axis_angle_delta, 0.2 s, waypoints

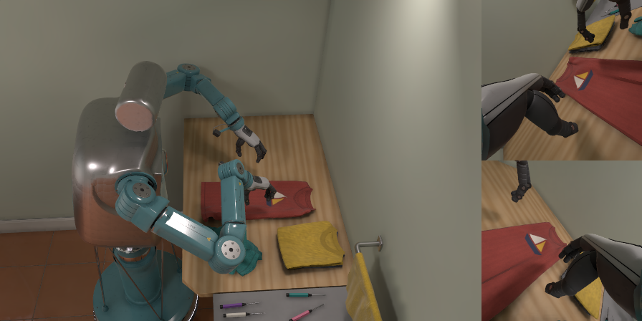R 476 -68 895, 0 0 -100, 97 23 0, 60, tips 15 9 124, 21 85 125, 4 85 125. L 480 151 894, 0 0 -100, -88 47 0, 60, tips 15 -9 124, 21 -85 126, 4 -85 125. Base. Camera 239 -1180 2220, 11 70 -71, 99 -14 2

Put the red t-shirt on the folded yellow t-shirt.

right position: 0.2 0.9 -1.4; rotation: -0.20 -0.08 -0.98 1.5; gripper: 6.2; thumb: 0.0 -0.1 0.0; index: 0.0 0.1 0.0; middle: 0.0 0.1 0.0
left position: 0.5 -1.7 -1.1; rotation: 0.00 0.03 1.00 2.6; gripper: 6.2; thumb: 0.0 0.1 0.0; index: 0.0 -0.1 0.0; middle: 0.0 -0.1 0.0
base: 0.0 0.0 0.0
